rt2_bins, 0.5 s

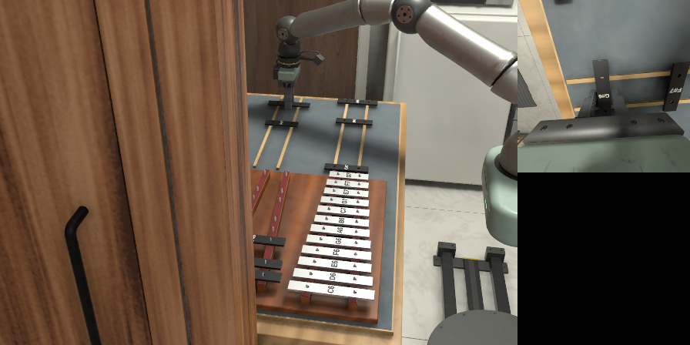R 683 -272 888, 0 0 -100, -3 100 0, 28. Base. Camera 348 1399 1714, 21 -82 -53, -97 -24 -3

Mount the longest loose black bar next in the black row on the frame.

0 128 128 129 128 128 128 203 128 128 128
